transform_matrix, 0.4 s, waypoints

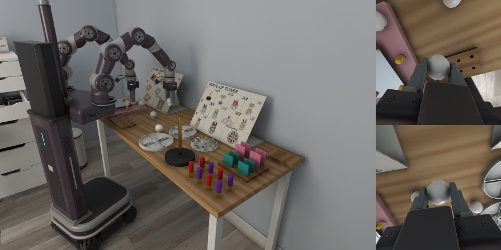R 461 -323 136, 0 0 -100, -29 -96 0, 43. L 333 -116 137, -1 -2 -100, -73 -68 2, 43. Base. Camera -706 -1239 600, 76 51 -40, 56 -83 1
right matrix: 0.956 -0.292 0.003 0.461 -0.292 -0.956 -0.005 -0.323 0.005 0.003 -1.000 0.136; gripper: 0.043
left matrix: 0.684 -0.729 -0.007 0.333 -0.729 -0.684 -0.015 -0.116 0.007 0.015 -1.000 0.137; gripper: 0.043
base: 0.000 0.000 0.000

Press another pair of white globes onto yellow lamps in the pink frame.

right matrix: 0.997 0.072 -0.001 0.424 0.072 -0.997 -0.001 -0.181 -0.001 0.000 -1.000 0.139; gripper: 0.034
left matrix: 0.910 -0.414 -0.004 0.389 -0.414 -0.910 -0.007 0.029 0.000 0.008 -1.000 0.138; gripper: 0.033
